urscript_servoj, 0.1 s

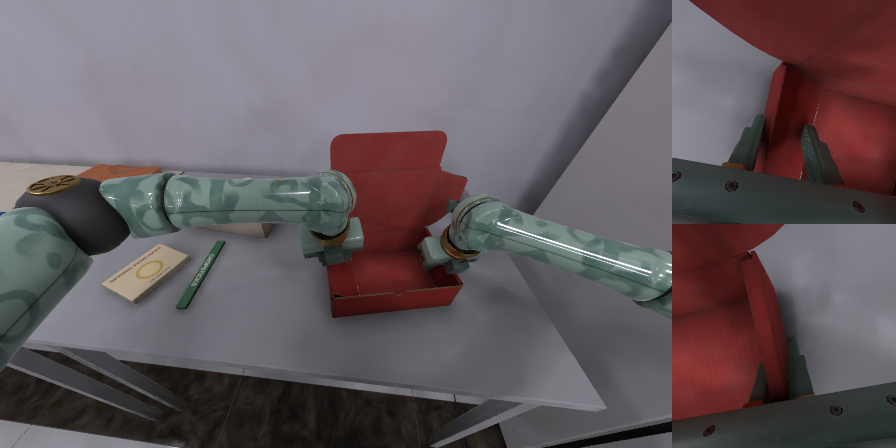R joints 84 52 -77 112 90 -96 83, 560 -230 20, 35 3 -94, 11 -99 1, 9. L joints 105 16 -94 99 102 -97 122, 543 1 64, 30 -7 -95, 11 -99 11, 39. Torso joints 202. Base. Head 0 40. Camera 213 0 444, 76 0 -64, 0 -100 0
servoj([1.4741, 0.9007, -1.3369, 1.9615, 1.5699, -1.6787, 1.4492]) # right
rq_move(234) # right
servoj([1.8410, 0.2725, -1.6364, 1.7326, 1.7828, -1.6882, 2.1368]) # left
rq_move(163) # left
set_torso([0.202])
set_base([0.000, 0.000, 0.0000])
set_head([-0.0012, 0.7010])

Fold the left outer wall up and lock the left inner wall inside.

servoj([1.4552, 0.9010, -1.3382, 1.9737, 1.5182, -1.6538, 1.4578]) # right
rq_move(255) # right
servoj([1.8510, 0.2368, -1.6872, 1.7419, 1.7434, -1.7213, 2.2001]) # left
rq_move(180) # left
set_base([0.000, 0.000, 0.0002])
